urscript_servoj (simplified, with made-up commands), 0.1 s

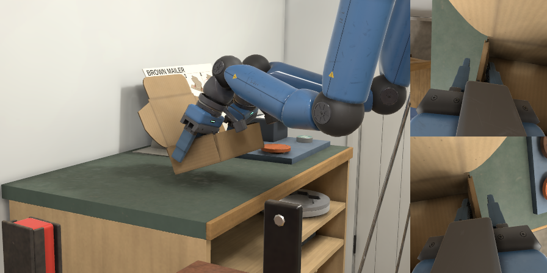R joints -24 7 100 -23 -90 21, 529 -109 87, 39 -24 -89, -5 -97 24, 35. L joints -21 7 100 -19 -87 12, 542 117 88, 42 19 -89, -6 -97 -24, 35. Torso joints 801. Base. Camera -188 1291 371, 49 -86 -17, -87 -50 1
right: servoj([-0.4205, 0.1184, 1.7466, -0.3939, -1.5777, 0.3579])
right: rq_move(160)
left: servoj([-0.3662, 0.1155, 1.7536, -0.3349, -1.5221, 0.2146])
left: rq_move(161)
set_torso([0.801])
set_base([0.000, 0.000, 0.0000])

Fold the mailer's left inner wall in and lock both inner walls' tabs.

right: servoj([-0.4178, 0.1077, 1.7326, -0.3984, -1.5570, 0.3629])
right: rq_move(163)
left: servoj([-0.3647, 0.1072, 1.7345, -0.3392, -1.5012, 0.2232])
left: rq_move(164)
